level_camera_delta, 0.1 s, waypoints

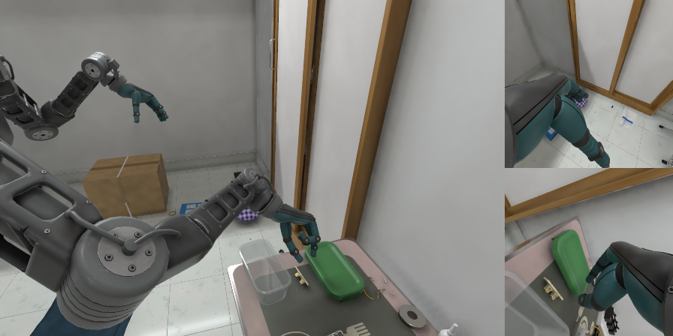R 123 488 452, 25 77 -59, 92 0 39, 12, tips 15 28 125, 15 66 125, 6 43 75, -10 40 66. L -365 263 881, 35 85 -40, -53 -17 -83, 96, tips 15 12 123, 21 -106 124, 4 -106 125, -13 -107 122. Base. Camera 572, -1 47 88, 100 2 0

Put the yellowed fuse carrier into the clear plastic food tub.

R501529484500500500496t500504499i501496499m500500499r500500500 L500500500 B500500500
